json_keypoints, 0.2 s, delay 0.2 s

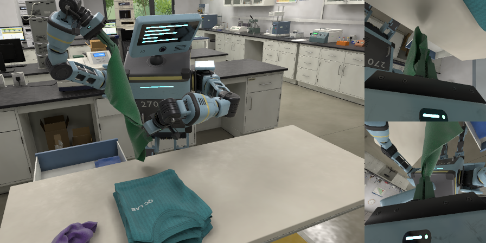R 356 -155 1376, -31 55 -78, -25 -83 -49, 3. L 486 -4 1014, -47 -52 -71, 77 -64 -4, 3. Base. Camera 1576 210 1516, -93 -6 -37, -5 100 -3
{"right": {"points": [393.2, -221.1, 1468.9, 359.2, -145.3, 1381.5, 353.5, -164.3, 1370.2]}, "left": {"points": [542.5, 58.7, 1098.9, 494.4, -11.4, 1013.4, 476.6, 3.3, 1014.4]}, "base": [0.0, 0.0, 0.000]}

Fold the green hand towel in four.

{"right": {"points": [403.2, -236.3, 1458.2, 383.8, -172.9, 1357.6, 382.1, -192.3, 1348.0]}, "left": {"points": [518.3, 121.3, 1121.5, 497.2, 55.5, 1022.7, 477.6, 65.7, 1022.6]}, "base": [0.0, -0.1, 0.000]}
